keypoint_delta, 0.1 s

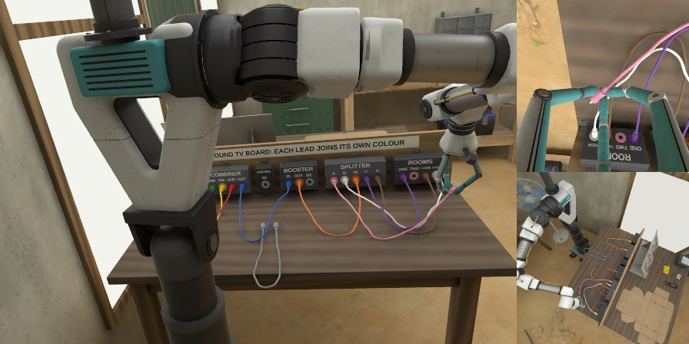R 480 524 948, 7 96 26, -83 -8 55, 10, tips 0 -15 199, 8 7 198, -7 6 197. Base. Camera 616, -5 40 92, 99 11 0

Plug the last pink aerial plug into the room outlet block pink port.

R494498544486499511498502493t500517494i495489496m501488497 B500500500
